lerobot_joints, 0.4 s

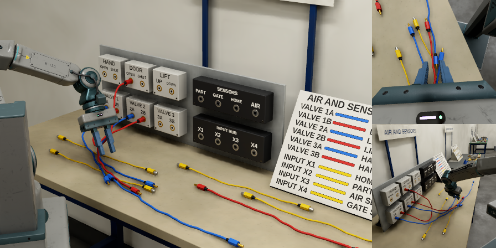R joints -23 55 -75 115 27 62 95, 346 -264 90, -47 -19 -86, -35 94 -1, 24. Torso joints 474. Base. Camera -1398 -139 847, 91 -19 -36, -21 -98 -1
{"j1.pos": -23.3, "j2.pos": 54.7, "j3.pos": -75.4, "j4.pos": 115.0, "j5.pos": 27.0, "j6.pos": 62.2, "j7.pos": 94.7, "grip.pos": 22, "t1.pos": 474.4, "forward.pos": 0.0, "left.pos": 0.0, "turn_left.pos": 0.0}

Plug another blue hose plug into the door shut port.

{"j1.pos": -19.8, "j2.pos": 57.3, "j3.pos": -73.9, "j4.pos": 118.0, "j5.pos": 31.7, "j6.pos": 63.7, "j7.pos": 100.6, "grip.pos": 22, "t1.pos": 474.4, "forward.pos": 0.0, "left.pos": 0.0, "turn_left.pos": 0.0}
